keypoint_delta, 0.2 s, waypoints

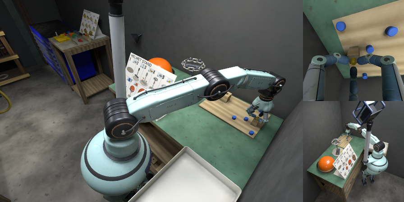R 599 669 606, 16 99 -1, 2 1 100, 22, tips 0 -20 132, 16 9 131, -16 9 131. Base. Camera 738, -1 66 75, 100 1 0

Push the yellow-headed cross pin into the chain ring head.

R501505499500500496501500505t500498500i502500501m498500501 B500500500
